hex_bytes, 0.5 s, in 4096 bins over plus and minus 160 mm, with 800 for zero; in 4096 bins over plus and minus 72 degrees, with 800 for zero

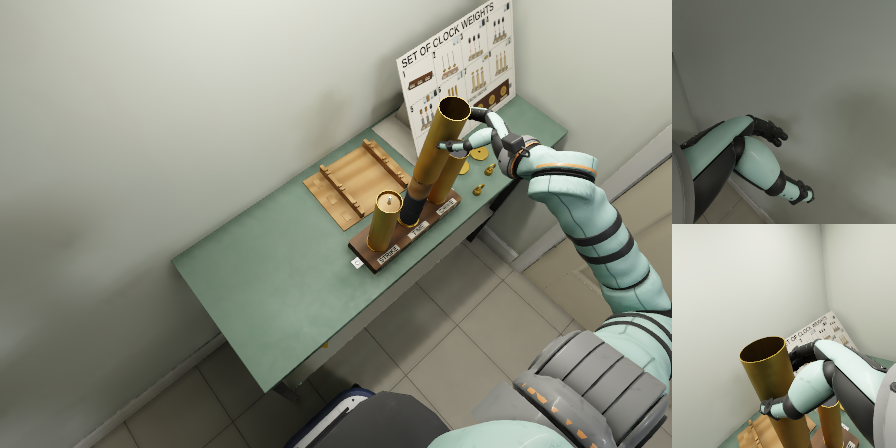R 200 513 440, -81 50 30, 35 0 94, 45, tips 13 11 105, 20 68 106, 4 68 105. L -464 544 -27, -8 64 76, 100 0 10, 66, tips 13 0 105, 20 -79 106, 5 -79 105. Base. Camera 866, 2 89 46, 100 -2 0

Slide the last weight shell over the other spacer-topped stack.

52C7FA9C2800800800A078008008008008008008008008008008008008008008002DC800800800800800800800800800800800800
